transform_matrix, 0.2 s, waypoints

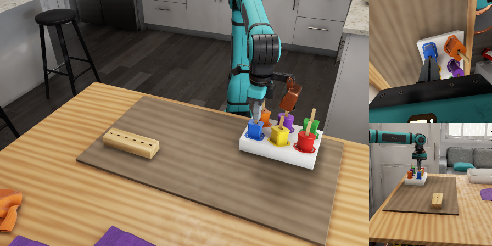R 446 285 1013, 0 0 -100, -98 -21 0, 2. Camera 1287 686 1652, -62 -52 -59, -62 78 -4
matrix: 0.212 -0.977 0.002 0.446 -0.977 -0.212 0.003 0.285 -0.003 -0.003 -1.000 1.013; gripper: 0.002

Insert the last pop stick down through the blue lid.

matrix: 0.210 -0.978 -0.001 0.446 -0.978 -0.210 -0.001 0.285 0.001 0.001 -1.000 1.008; gripper: 0.020
